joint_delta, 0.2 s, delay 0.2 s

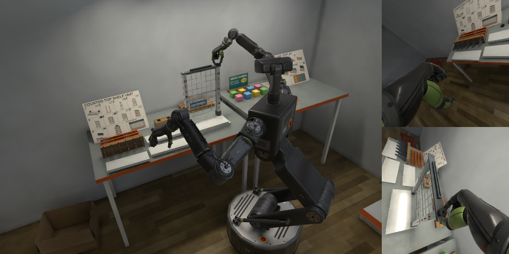R joints 125 44 -87 61 103 -89 -4, 551 -300 1191, 0 0 -100, 90 43 0, 9, tips 16 32 125, 15 66 125, 7 44 70, -10 41 63, -21 41 56. L joints 116 97 -79 111 80 -87 26, 378 503 1050, 9 2 -100, -96 -27 -9, 56, tips 15 -11 124, 21 -82 125, 4 -83 125, -13 -82 122, -27 -85 109. Torso joints 310. Base. Camera -404 1220 1798, 54 -65 -53, -80 -60 -7

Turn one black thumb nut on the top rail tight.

R500500500500500500501506t490497500i510503500m500500500r500500500l500500500 L500500500500500500500501t500501500i500500500m500500500r500501500l500500499 B500500500
